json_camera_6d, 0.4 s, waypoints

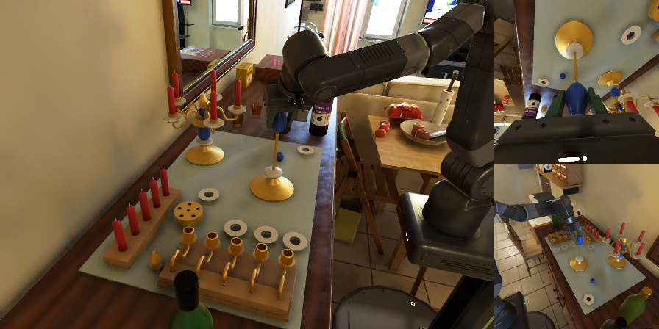R 83 -110 804, -14 46 88, -97 9 -20, 43. Base. Camera 563, 4 -84 -54
{"arm": {"position": [0.083, -0.110, 0.804], "rotation": [0.173, 0.882, -0.438, -0.975, 0.089, -0.204], "gripper": 0.043}, "base": [0.000, 0.000, 0.000]}

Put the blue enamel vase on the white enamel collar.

{"arm": {"position": [0.083, -0.105, 0.808], "rotation": [0.172, 0.882, -0.438, -0.975, 0.089, -0.204], "gripper": 0.039}, "base": [0.000, 0.000, 0.000]}
